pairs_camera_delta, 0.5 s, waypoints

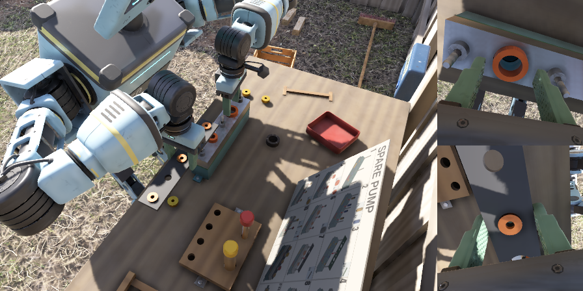R -88 34 778, 1 64 77, -88 -36 30, 50. L 38 -122 965, 1 64 77, -41 71 -58, 55. Base. Camera 784, -1 -64 -77

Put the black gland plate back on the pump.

R: position x=+21 y=-32 z=+22 grip=-10 | L: position x=+24 y=-50 z=-17 rotation rx=-0.2 ry=-11.0 rz=-13.4 grip=-7
